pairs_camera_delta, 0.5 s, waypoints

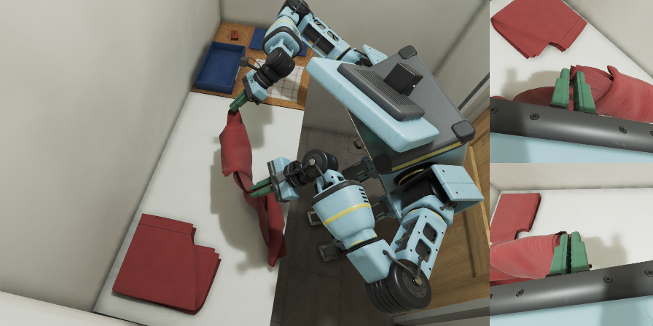R -37 -191 1023, -70 57 43, -19 -73 66, 3. L 29 81 858, -75 37 54, -19 -91 36, 8. Base. Camera 1059, 0 -52 -85

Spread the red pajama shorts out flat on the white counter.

R: position x=+0 y=+0 z=-1 rotation rx=+0.1 ry=+0.0 rz=+0.0 grip=-2 | L: position x=+0 y=+0 z=-1 grip=-2 | base forward=+0 left=+0 turn_left=+0.0
